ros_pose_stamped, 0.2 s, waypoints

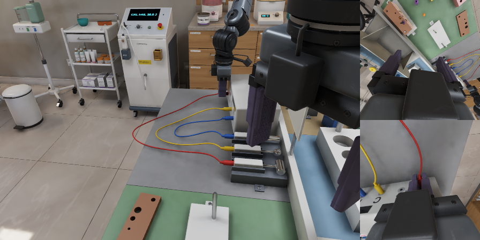R -20 -211 50, 0 0 -100, -56 -83 0, 13. L 389 401 359, 0 0 -100, 0 -100 0, 94. Base. Camera 584 513 540, -41 -73 -55, -86 51 -4
right_pose: {position: {x: -0.0204, y: -0.2108, z: 0.0501}, orientation: {x: 0.955, y: -0.295, z: 0.000, w: 0.002}}
right_gripper: {position: 0.0125}
left_pose: {position: {x: 0.3892, y: 0.4009, z: 0.3594}, orientation: {x: 1.000, y: 0.000, z: 0.000, w: 0.000}}
left_gripper: {position: 0.0940}
base: {forward: 0.0000, left: 0.0000, turn_left: 0.000}

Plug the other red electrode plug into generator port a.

right_pose: {position: {x: -0.0317, y: -0.2031, z: 0.0501}, orientation: {x: 0.955, y: -0.295, z: -0.012, w: -0.003}}
right_gripper: {position: 0.0035}
left_pose: {position: {x: 0.3883, y: 0.4018, z: 0.3593}, orientation: {x: 1.000, y: 0.000, z: 0.000, w: 0.000}}
